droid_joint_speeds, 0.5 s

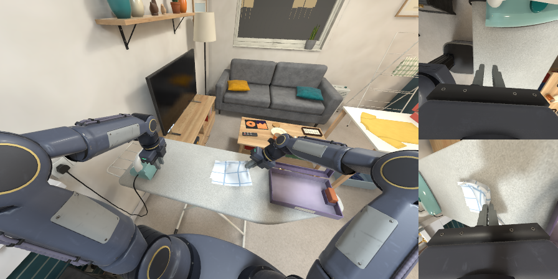R joints 5 40 16 92 1 48 7, 504 -57 967, 0 52 -85, 0 -85 -52, 2. L joints -6 1 -18 111 -21 64 86, 351 332 1046, 0 -1 -100, 100 0 0, 18. Torso joints 535. Base. Camera 52 22 1553, 70 19 -69, 26 -96 0

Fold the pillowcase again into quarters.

[0.36, 0.14, 0.05, 0.04, 0.06, -0.09, -0.39, 0.78, 0.00, 0.00, 0.00, 0.00, 0.00, 0.00, 0.00, 0.84, 0.000, 0.000, 0.000, 0.000]
